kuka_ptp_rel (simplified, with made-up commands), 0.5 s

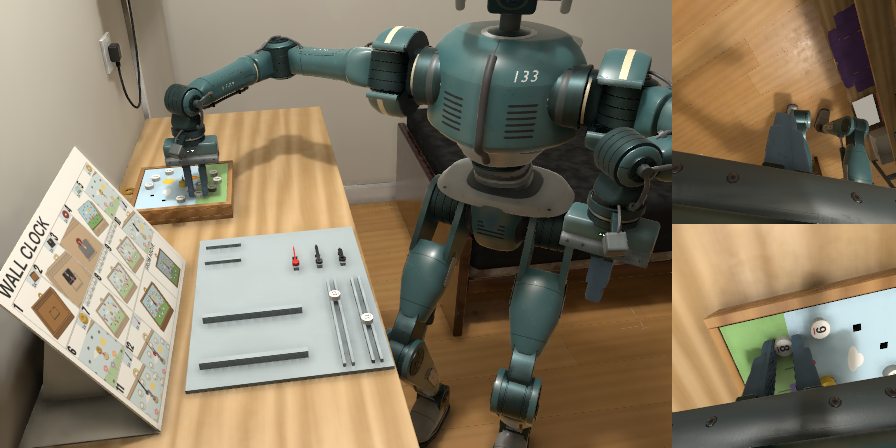R joints 107 103 -109 98 -94 88 -41, 302 -580 54, 0 -1 -100, 60 -80 1, 18. L joints 96 59 -86 111 97 -97 -132, 421 260 148, -1 0 -100, -8 -100 0, 0. Torso joints 321. Base. Camera 1197 288 690, -74 -43 -52, -48 87 -3

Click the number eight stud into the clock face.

R: PTP_REL {A1 -1.02, A2 -0.42, A3 -1.38, A4 -0.63, A5 0.14, A6 -2.35, A7 -0.13}
R: GRIP(0.0)
L: PTP_REL {A1 0.02, A2 -0.31, A3 -0.03, A4 -0.19, A5 0.00, A6 -0.09, A7 0.12}
